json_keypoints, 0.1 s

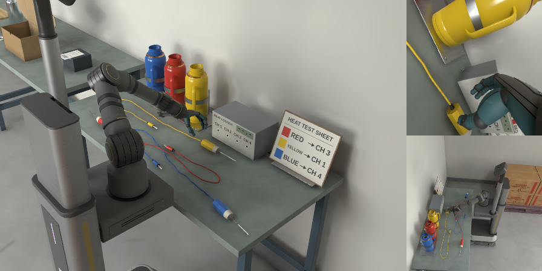R 516 175 72, 17 -40 -90, 99 5 16, 45, tips 13 10 104, 18 68 105, 3 68 105. Base. Camera -561 -1078 1083, 56 64 -53, 75 -66 1
{"arm": {"points": [496.0, 223.5, 180.1, 484.1, 173.7, 66.9, 547.9, 177.2, 77.1], "thumb": [12.8, 10.5, 104.5], "index": [17.8, 67.9, 105.4], "middle": [3.5, 67.8, 105.2]}, "base": [0.0, 0.0, 0.000]}

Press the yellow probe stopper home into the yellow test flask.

{"arm": {"points": [498.3, 217.9, 167.9, 486.1, 168.3, 54.6, 550.3, 172.0, 64.7], "thumb": [13.0, 10.2, 104.5], "index": [17.7, 68.6, 105.6]}}
